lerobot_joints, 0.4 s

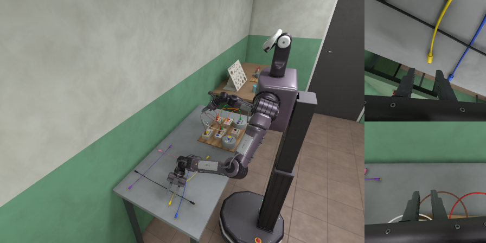R joints -12 3 6 119 -14 -59 11, 530 -249 254, 73 0 -68, 0 -100 0, 19. L joints 13 37 -37 73 2 -76 -51, 487 448 61, 13 64 -76, -97 -8 -23, 36. Torso joints 911. Base. Camera 70 1093 1095, 37 -75 -56, -91 -42 -4
{"right_j1.pos": -12.3, "right_j2.pos": 2.9, "right_j3.pos": 6.0, "right_j4.pos": 119.0, "right_j5.pos": -13.5, "right_j6.pos": -59.1, "right_j7.pos": 11.0, "right_grip.pos": 17, "left_j1.pos": 13.2, "left_j2.pos": 37.3, "left_j3.pos": -37.0, "left_j4.pos": 72.7, "left_j5.pos": 2.5, "left_j6.pos": -76.3, "left_j7.pos": -51.4, "left_grip.pos": 32, "t1.pos": 910.5, "forward.pos": 0.0, "left.pos": 0.0, "turn_left.pos": 0.0}

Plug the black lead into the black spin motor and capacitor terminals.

{"right_j1.pos": -12.7, "right_j2.pos": 3.2, "right_j3.pos": 5.8, "right_j4.pos": 119.1, "right_j5.pos": -13.1, "right_j6.pos": -58.5, "right_j7.pos": 10.9, "right_grip.pos": 17, "left_j1.pos": 22.6, "left_j2.pos": 39.4, "left_j3.pos": -57.2, "left_j4.pos": 66.1, "left_j5.pos": 2.8, "left_j6.pos": -77.0, "left_j7.pos": -56.5, "left_grip.pos": 32, "t1.pos": 910.5, "forward.pos": 0.0, "left.pos": -0.1, "turn_left.pos": 0.0}
